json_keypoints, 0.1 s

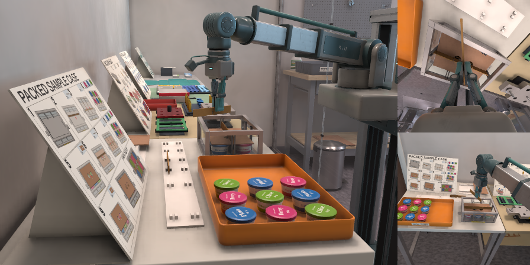R 660 341 142, 0 0 -100, 47 -89 0, 2. Camera 832 1409 328, -11 -97 -24, -99 11 0
{"arm": {"points": [659.3, 340.7, 261.9, 654.5, 350.7, 141.9, 664.7, 331.3, 141.9]}}

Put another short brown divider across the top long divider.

{"arm": {"points": [620.4, 305.4, 255.9, 619.7, 315.4, 135.9, 622.0, 295.6, 135.9]}}
